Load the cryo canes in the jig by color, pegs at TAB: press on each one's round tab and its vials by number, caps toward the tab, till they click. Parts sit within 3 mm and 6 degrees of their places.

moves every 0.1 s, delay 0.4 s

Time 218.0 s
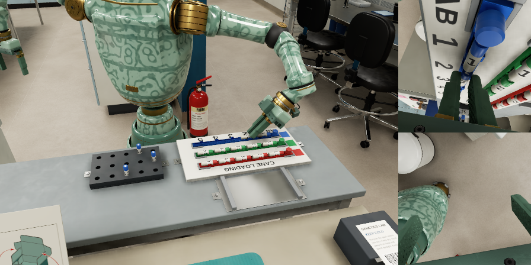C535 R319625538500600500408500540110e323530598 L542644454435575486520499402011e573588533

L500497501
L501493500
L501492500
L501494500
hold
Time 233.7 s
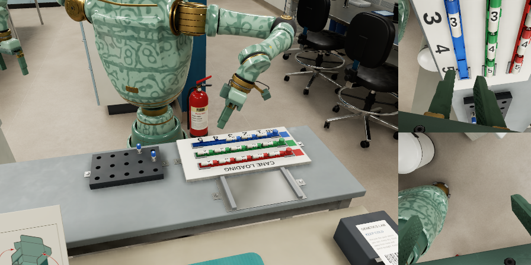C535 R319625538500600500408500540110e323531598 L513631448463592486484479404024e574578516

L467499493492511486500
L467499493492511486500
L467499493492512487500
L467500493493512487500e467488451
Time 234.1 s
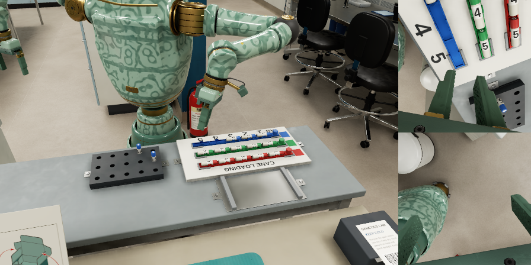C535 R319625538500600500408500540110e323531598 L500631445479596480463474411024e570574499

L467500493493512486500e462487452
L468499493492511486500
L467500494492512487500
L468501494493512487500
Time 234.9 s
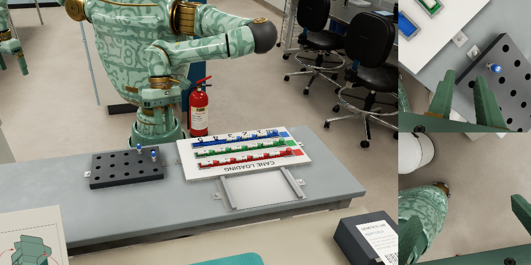C535 R319625538500600500408500540110e323530598 L472631440507592461426479436024e539566460

L480505497493512487500
L485505498493511487500
L491503499494509489500
L495501500495507492500
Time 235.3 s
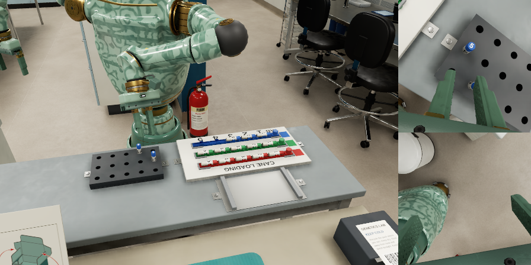C535 R319625538500600500408500540110e323530598 L459633437518585450414489451024e517564451

L499500500497504496500
L500500500
hold
hold
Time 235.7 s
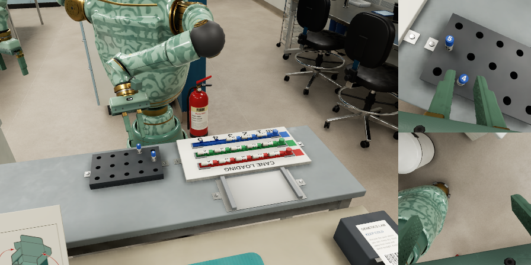C535 R319625538500600500408500540110e323530598 L455635436523576439407500464024e505564449

L500505501
L501510501501500500500
L501514501
L501515500
L500513501
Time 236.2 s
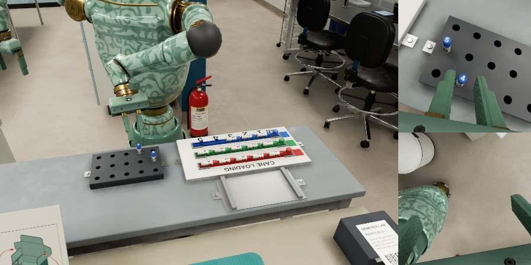C535 R319625538500600500408500540110e323531598 L455635436523575438406500465024e504564449

L500508501
hold
hold
L500499500500500500476
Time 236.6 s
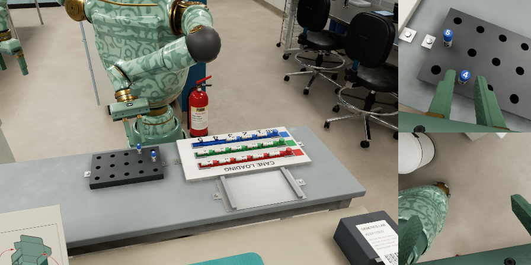C535 R319625538500600500408500540110e323531598 L455641436523576439406501465024e504569448

hold
hold
hold
L500499500
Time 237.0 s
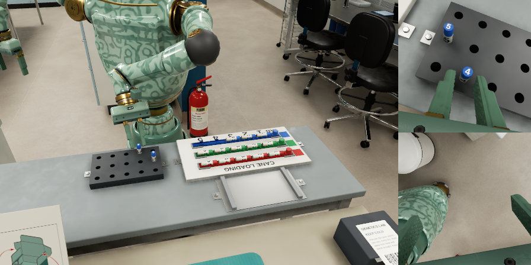C535 R319625538500600500408500540110e323531598 L455642437523576439406501465024e503569448

L500493500
L500486500500500501500
L501475500501498503500
L502469500502496505500
L504473501505492509500
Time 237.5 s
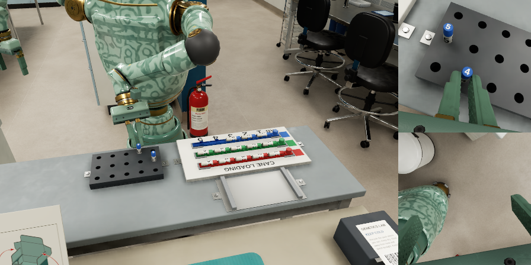C535 R319625538500600500408500540110e323531598 L455642437523576439406501465011e504568448

L507483501507489512500
L512492502508488514500
L517497503508488514500
L522499504508488514500
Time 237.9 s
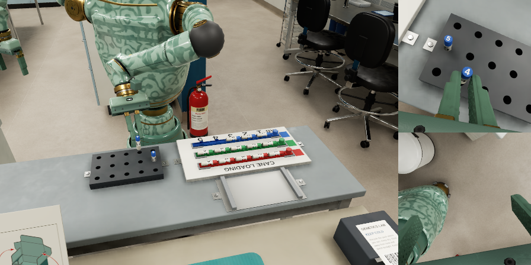C535 R319625538500600500408500540110e323531598 L455631436521578442408496461011e509561450

L526499505508488514500
L528500506507488514500
L529500507507488514500
L529500507508488514500
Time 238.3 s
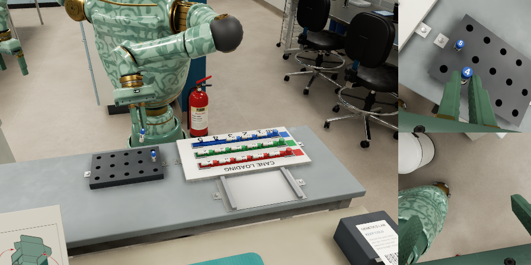C535 R319625538500600500408500540110e323531598 L461628437514588455418484445011e525562454

L530500507508487514500
L530500506508488514500
L530500507508488514500
L530500507508488514500
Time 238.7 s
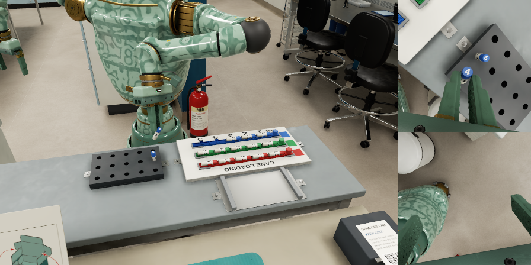C535 R319625538500600500408500540110e323531598 L472628440501594466433476429011e546567465

L530500507508488514500
L530500506507488514500
L529500506507488514500
L529502507508488514500
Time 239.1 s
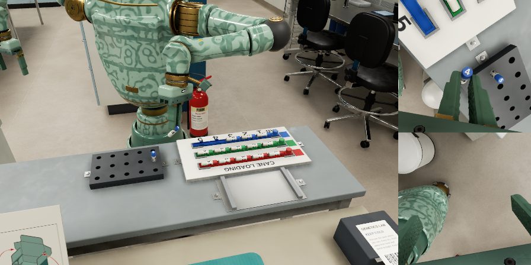C535 R319625538500600500408500540110e323531598 L485628442487596477453473416011e562571483

L530505507508488514500e513510541
L530509508508488514500e510512539
L529512507508488514500e507510536
L526514506508487514500e505509530
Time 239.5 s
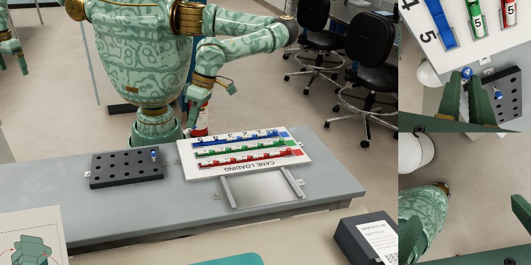C535 R319625538500600500408500540110e323531598 L498628445470594483474475407011e571574502

L523516506508487514500
L518515505508488514500
L514514504507489513500
L508510502506491511500
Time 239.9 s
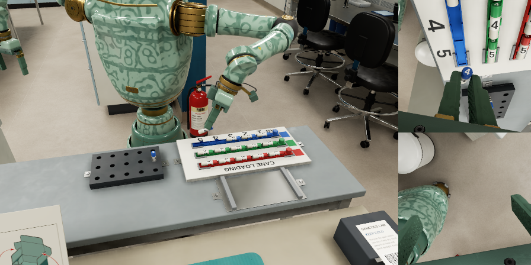C535 R319625538500600500408500540110e323531598 L510632447453588487496484401011e574579517

L505506501504493508500
L502502501502496504500
hold
hold
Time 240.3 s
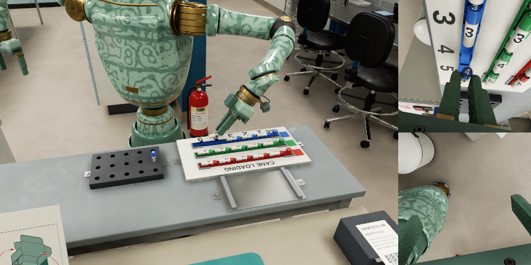C535 R319625538500600500408500540110e323531598 L517639449439578488515496401011e574581523

L500500500
L500501500
L500504500
L499507500
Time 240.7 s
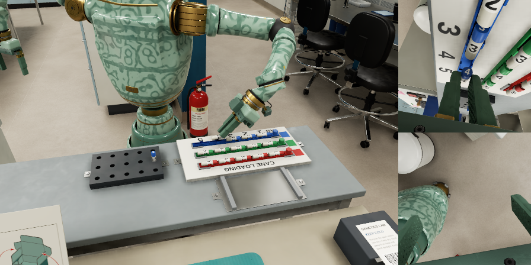C535 R319625538500600500408500540110e323531598 L518640449435575487520500402011e574582524

L499507500
L500506500
L498504500
L497503500
L497503500e499504498
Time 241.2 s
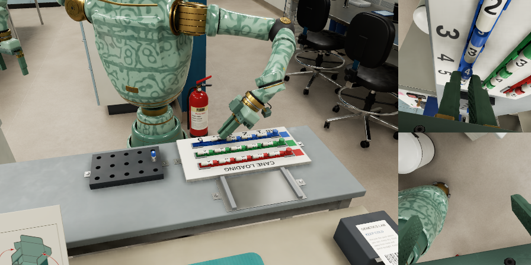C535 R319625538500600500408500540110e323531598 L517642449435575487520500402011e574582523

L499503500
hold
L499502500500500500512
hold
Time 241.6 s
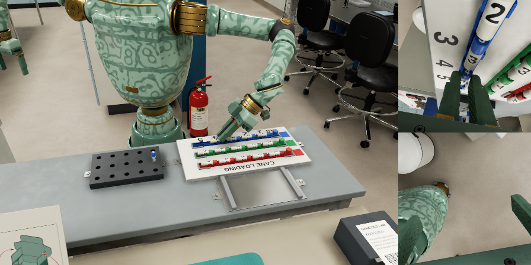C535 R319625538500600500408500540110e323531598 L517644449435575487520500402011e574583523

L500500500
hold
hold
L501495500
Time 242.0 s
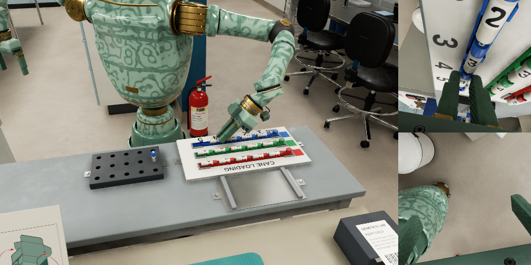C535 R319625538500600500408500540110e323531598 L517645449435575487520500402023e574583523

L501492500
L501493501
L500496501
hold
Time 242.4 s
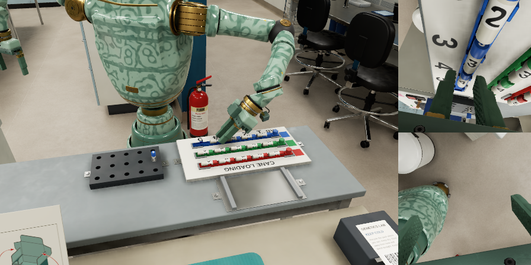C535 R319625538500600500408500540110e323531598 L517644449435575487520499402023e574583523

hold
L500500500500500500477
hold
hold
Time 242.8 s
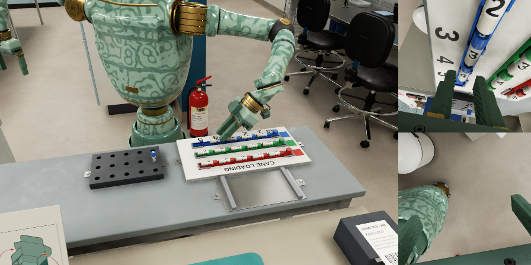C535 R319625538500600500408500540110e323531598 L517642449435575486520499402023e574583523

L500499500
L500500500
L500503500
L499506500500500499500
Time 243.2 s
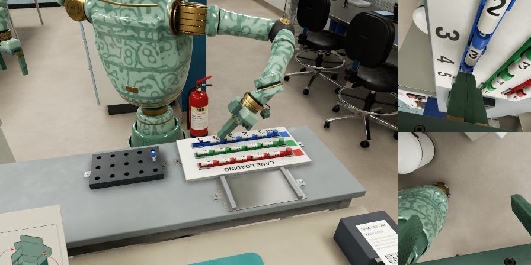C535 R319625538500600500408500540110e323531598 L517642449435575487520500402000e574583523

L498508500
L498510500501500498500
L498511500
L498512500
hold
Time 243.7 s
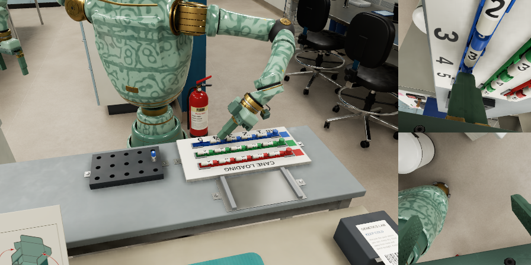C535 R319625538500600500408500540110e323531598 L517643449436575486520499402000e574582523

hold
L499506501501500500500
L500499501501501501500
L500493501
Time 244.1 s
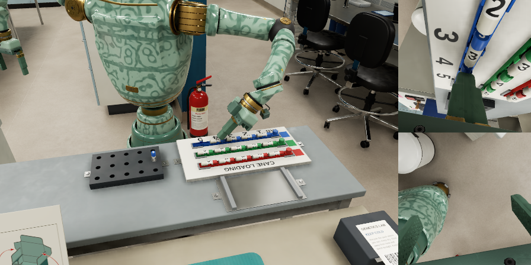C535 R319625538500600500408500540110e323531598 L517643449436576486520499402000e574582522

L499485500499501499500
L498476500497504495500e501497501
L497472498495508490524
L493479496493510488500
L490489495493512487500
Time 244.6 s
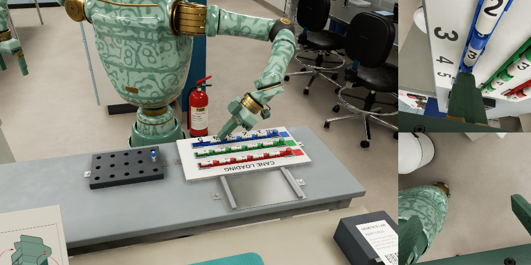C535 R319625538500600500408500540110e323531598 L517641449436575487519500402000e574581523

L487496494493512487500
L484499493493512486500
L481499491492511486500
L479499490492511486500
